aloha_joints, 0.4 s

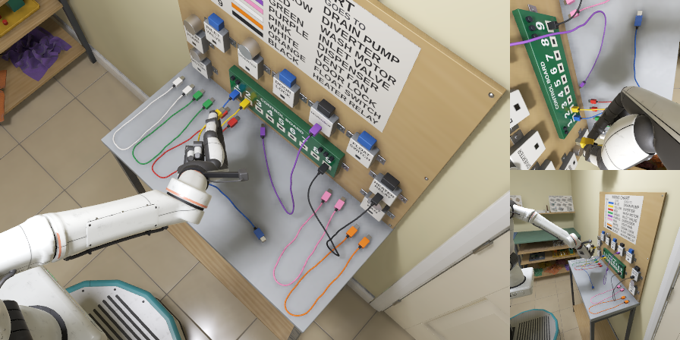R joints 15 10 115 54 48 56, 710 26 253, 72 70 -6, 5 -14 -99, 0, tips 22 50 176, 23 80 178, 10 64 89, -15 61 79, -31 60 72. Torso joints 493. Base. Camera 362 -459 1368, 27 27 -92, 69 -72 -1
[0.262, 0.174, 2.006, 0.942, 0.846, 0.983, 0.00, 0.022, 0.050, 0.176, 0.023, 0.080, 0.178, 0.010, 0.064, 0.089, -0.015, 0.061, 0.079, -0.031, 0.060, 0.072, 0.493, 0.000, 0.000, 0.000]

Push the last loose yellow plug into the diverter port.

[0.278, 0.235, 1.894, 0.849, 1.059, 1.050, 0.00, 0.024, 0.066, 0.171, 0.026, 0.063, 0.172, 0.010, 0.064, 0.089, -0.015, 0.061, 0.079, -0.030, 0.059, 0.072, 0.493, 0.000, 0.000, 0.000]
